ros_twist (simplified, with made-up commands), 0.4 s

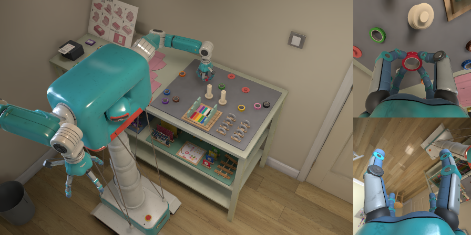R 317 -385 509, 0 0 -100, 0 100 0, 126, tips 0 -73 123, 72 0 123, 0 72 123, -72 0 123. L 153 635 106, 0 1 -100, 28 -96 -1, 35, tips 0 24 122, 24 0 122, 0 -24 122, -24 0 122. Base. Camera 913 -646 1443, -40 52 -75, 81 58 -3

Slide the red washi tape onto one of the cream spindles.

right_twist: {linear: {x: 0.000, y: 0.000, z: 0.000}, angular: {x: 0.00, y: 0.00, z: 0.00}}
right_gripper: {position: 0.126}
right_thumb: {thumb_x: 0.000, thumb_y: 0.000, thumb_z: 0.000}
right_index: {index_x: 0.000, index_y: 0.000, index_z: 0.000}
right_middle: {middle_x: 0.000, middle_y: 0.000, middle_z: 0.000}
right_ring: {ring_x: 0.000, ring_y: 0.000, ring_z: 0.000}
left_twist: {linear: {x: 0.091, y: -0.065, z: 0.085}, angular: {x: 0.00, y: 0.00, z: -0.56}}
left_gripper: {position: 0.020}
left_thumb: {thumb_x: 0.000, thumb_y: 0.000, thumb_z: 0.000}
left_index: {index_x: 0.000, index_y: 0.000, index_z: 0.000}
left_middle: {middle_x: 0.000, middle_y: 0.000, middle_z: 0.000}
left_ring: {ring_x: 0.000, ring_y: 0.000, ring_z: 0.000}
cmd_vel: {linear: {x: 0.000, y: 0.000}, angular: {z: 0.000}}
